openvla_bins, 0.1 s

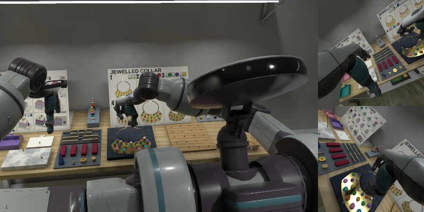R -147 71 1276, -5 85 52, -68 -41 60, 23, tips 24 27 134, 25 87 135, 9 54 91. L -390 46 1048, -2 88 47, 18 47 -86, 119, tips 21 14 152, 30 -130 154, 6 -130 154. Base. Camera 795, 2 -88 -47

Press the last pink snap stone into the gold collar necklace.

132 121 131 129 122 125 52 128 128 128 128 128 128 128 128 128 128 128 128 128 128 128 255 128 128 128 128 128 128 128 128 128 128 128 128
